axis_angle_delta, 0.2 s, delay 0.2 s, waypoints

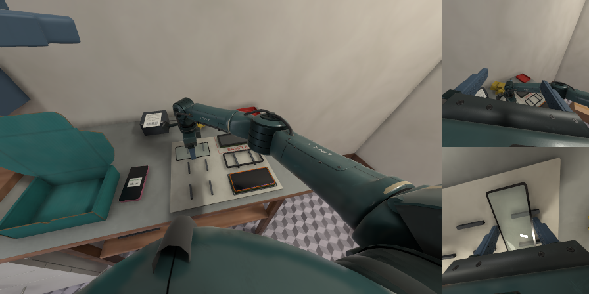R 579 1 18, 0 0 -100, 100 0 0, 71. L 353 134 482, 78 -61 -14, -63 -75 -20, 110. Base. Head -13 45. Camera 108 -19 489, 69 -16 -70, -23 -97 0

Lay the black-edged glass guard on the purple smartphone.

right position: 0.2 0.0 -0.2; rotation: 0.97 0.23 0.00 0.2; gripper: 7.9
left position: 0.1 0.0 0.0
base: 0.1 0.0 0.0
